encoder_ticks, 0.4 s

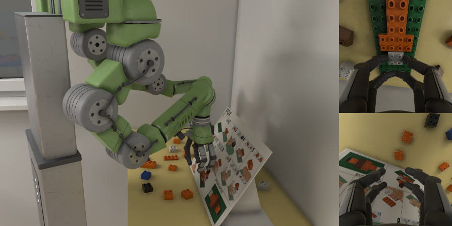R joints -12 -54 78 91 114 155 35, 335 -145 129, 0 0 -100, 0 100 0, 42, tips 18 -29 147, 18 29 147, -18 29 147, -18 -29 147. L joints 8 37 25 24 24 -100 10, 654 308 33, 4 12 -99, -97 24 0, 25, tips 18 20 146, 18 -21 146, -18 -5 141, -18 5 141. Torso joints 682. Base. Camera -244 -938 654, 47 82 -33, 87 -50 1
1915,1438,2940,3081,3340,3816,2450,42,18,-29,147,18,29,147,-18,29,147,-18,-29,147,2139,2470,2335,2321,2321,909,2156,25,18,20,146,18,-21,146,-18,-5,141,-18,5,141,682,0,0,2048

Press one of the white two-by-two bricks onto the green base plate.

1915,1441,2942,3074,3340,3817,2449,42,18,-29,146,18,29,146,-18,29,146,-18,-29,146,2139,2493,2299,2309,2307,939,2146,10,18,-10,131,18,23,121,-18,20,125,-18,-20,125,682,0,0,2048
